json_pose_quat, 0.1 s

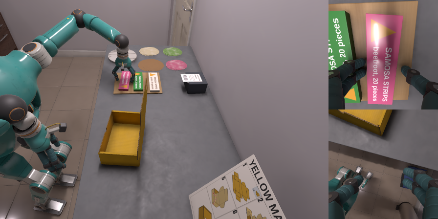R 412 -223 950, 14 12 -98, 51 -86 -3, 75, tips 0 -47 146, 12 46 147, -12 45 147. L 470 401 827, -1 -1 -100, -99 -14 1, 67, tips 0 43 145, 12 -41 147, -12 -41 146. Base. Camera 758 -554 1537, -2 72 -69, 99 11 8
{"right": {"position": [0.412, -0.223, 0.950], "rotation": [0.041, -0.961, -0.261, -0.085], "gripper": 0.075, "thumb": [0.000, -0.047, 0.146], "index": [0.012, 0.046, 0.147], "middle": [-0.012, 0.045, 0.147]}, "left": {"position": [0.470, 0.401, 0.827], "rotation": [0.004, 0.754, -0.657, 0.000], "gripper": 0.067, "thumb": [0.000, 0.043, 0.145], "index": [0.012, -0.041, 0.147], "middle": [-0.012, -0.041, 0.146]}, "base": [0.000, 0.000, 0.000]}

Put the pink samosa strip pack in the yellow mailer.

{"left": {"rotation": [0.004, 0.754, -0.656, -0.001], "gripper": 0.059, "thumb": [0.000, 0.038, 0.145], "index": [0.012, -0.037, 0.147], "middle": [-0.012, -0.036, 0.146]}}
